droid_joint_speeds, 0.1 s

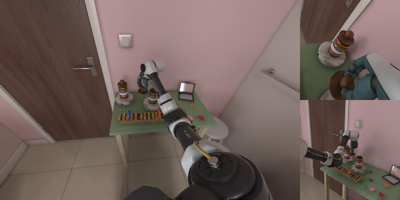R joints 48 35 76 36 -85 -11, 604 -474 189, 0 -1 -100, 100 6 0, 24, tips 15 26 124, 24 65 126, 6 64 125, -10 42 56, -22 42 51. Torso joints 302. Head -41 38. Camera 91 -62 650, 55 -52 -66, -66 -75 4

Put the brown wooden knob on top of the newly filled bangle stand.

[0.43, 0.32, -0.50, 0.60, -0.25, -0.93, 0.90, 0.000, 0.000, 0.000, 0.000, 0.000, 0.000, 0.000, 0.000, 0.000, 0.000, 0.000, 0.000, 0.000, 0.000, 0.000, 0.000, 0.00, 0.00]
